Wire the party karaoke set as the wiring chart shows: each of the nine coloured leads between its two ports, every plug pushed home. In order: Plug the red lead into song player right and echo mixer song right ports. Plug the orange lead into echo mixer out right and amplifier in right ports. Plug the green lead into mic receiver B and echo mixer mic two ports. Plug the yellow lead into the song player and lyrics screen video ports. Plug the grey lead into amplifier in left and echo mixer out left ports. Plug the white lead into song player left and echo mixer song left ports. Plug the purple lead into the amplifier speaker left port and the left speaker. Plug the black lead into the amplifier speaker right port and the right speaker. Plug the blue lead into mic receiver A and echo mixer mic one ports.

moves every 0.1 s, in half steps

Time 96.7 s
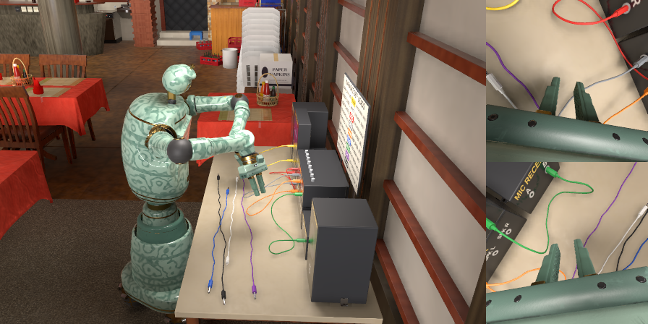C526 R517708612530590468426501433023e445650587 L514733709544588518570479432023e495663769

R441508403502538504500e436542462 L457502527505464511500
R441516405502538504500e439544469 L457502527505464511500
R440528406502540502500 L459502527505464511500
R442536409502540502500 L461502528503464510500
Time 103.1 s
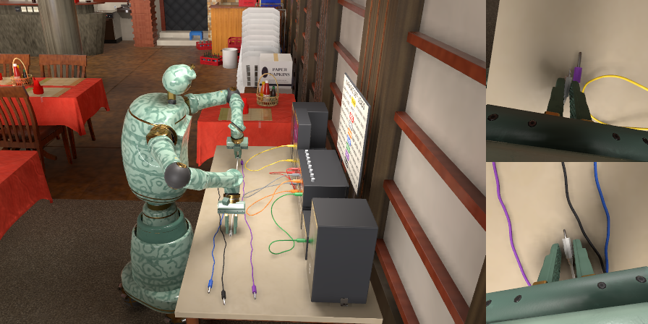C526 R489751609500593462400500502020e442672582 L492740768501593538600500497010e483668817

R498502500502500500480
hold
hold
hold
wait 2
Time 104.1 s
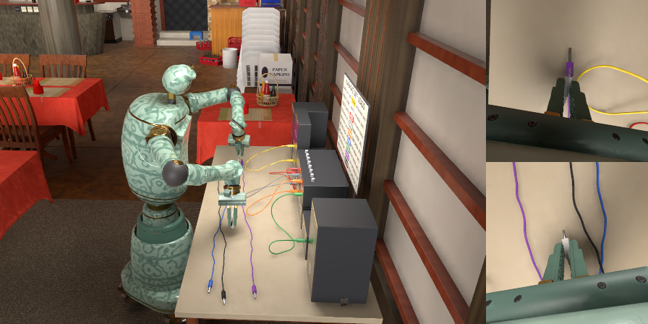C526 R491740611503593463400500493010e440669581 L496734766506593537598501482010e484665816

R534410550500468500500 L537450476500538500500
R541414559500464502500 L539448476500540500500
R545418564500462502500e547450528 L539448476502540502500
R547424566500462500500 L539448476502540502500
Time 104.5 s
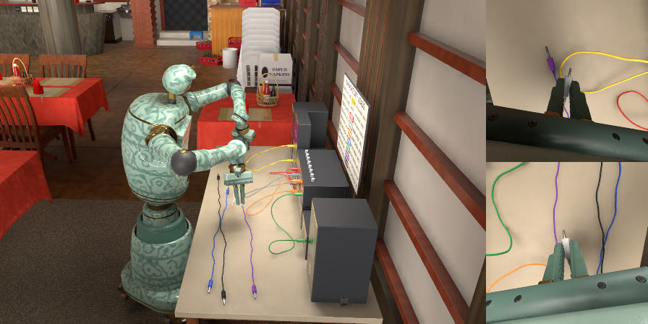C526 R499722623512593464405499467010e448661585 L505723761515593535589503455010e485655812

R550432572500460498500 L537450476500540502500
R552442576502460500500 L537452476500538500500
R553454579502460500500 L541456475502538500500e500476486
R555466583502460500500 L542460471502540500500
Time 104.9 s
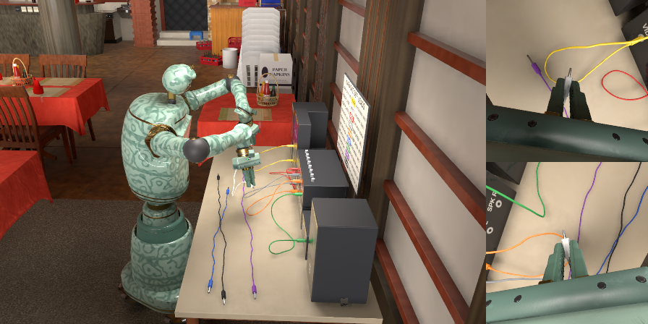C526 R510711639521593469419499442010e459652594 L513714755523593530573504432010e484649809

R558478587500462498500 L544468469502540502500
R562486592500462498500 L546474469502540500500
R563494596502460500500 L550482468502540500500
R563498598502460500500 L552488466500540500500
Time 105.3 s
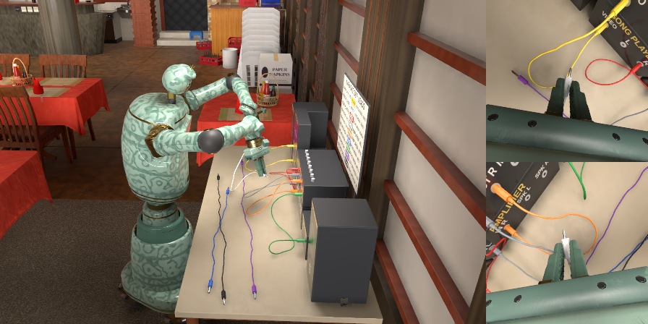C526 R523708658528593476438499422010e471649607 L523709748529593524550506414010e485645805

R563500598502460498500 L555498462500540500500
R563498598502460498500 L559508463502540500500
R563494598502460498500 L564526465502540500500
R563490596502460498500 L570546468502538498500
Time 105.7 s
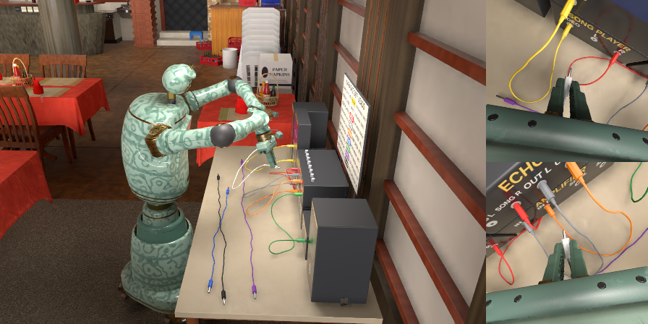C526 R536707679534593486462500407010e481649622 L536713741534593516524508403010e488648799

R563488598500460498500 L571568476500536498500
R562488594500460498500 L569582482500532498500
R561504586502464498500 L561590491500524498500
R555528567502468498500 L553588496500518498500
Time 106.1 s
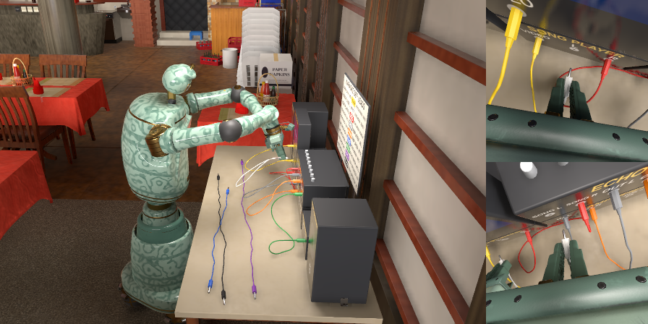C526 R549707698536593496489500401010e487651639 L549729737537593509503509400010e492659793

R542546539500478498500 L543574497500514498500
R526548515500488498500 L532556500500510498500
R512532499 L516532500
L504512500500502500500
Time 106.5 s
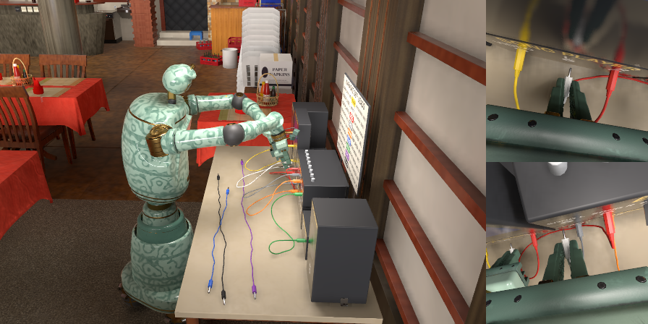C526 R554714701537593499497500400010e490657644 L555739737538592507497509400010e494668790

hold
hold
hold
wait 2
R498498498
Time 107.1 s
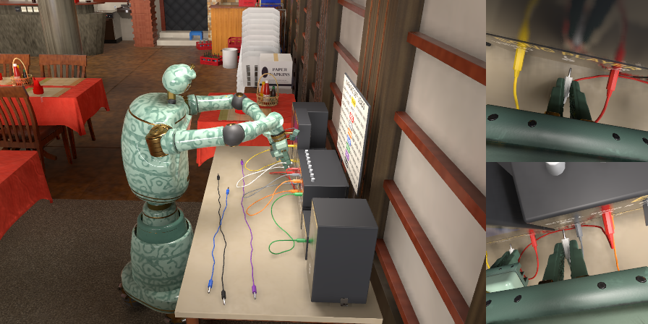C526 R554715701537593499497500400010e490658644 L555739737537592507497509400010e494668790

hold
L498498500
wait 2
R500500500 L500498502
R502500496500500498500 L502498504
